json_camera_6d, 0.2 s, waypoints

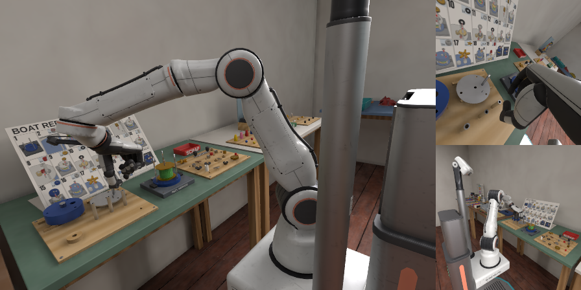R -320 128 808, 10 92 37, 18 -39 90, 10, tips 24 44 155, 25 89 157, 9 62 106, -14 57 94, -31 56 84. Base. Camera 426, -8 -95 -30
{"arm": {"position": [-0.320, 0.128, 0.808], "rotation": [-0.979, 0.019, 0.204, 0.181, -0.386, 0.905], "gripper": 0.010, "thumb": [0.024, 0.044, 0.155], "index": [0.025, 0.089, 0.157], "middle": [0.009, 0.062, 0.106], "ring": [-0.014, 0.057, 0.094], "little": [-0.031, 0.056, 0.084]}, "base": [0.000, 0.000, 0.000]}

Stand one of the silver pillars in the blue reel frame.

{"arm": {"position": [-0.320, 0.143, 0.809], "rotation": [-0.980, 0.015, 0.201, 0.180, -0.377, 0.908], "gripper": 0.010, "thumb": [0.024, 0.044, 0.155], "index": [0.025, 0.089, 0.157], "middle": [0.009, 0.061, 0.106], "ring": [-0.014, 0.057, 0.093], "little": [-0.030, 0.056, 0.084]}, "base": [0.000, 0.000, 0.000]}
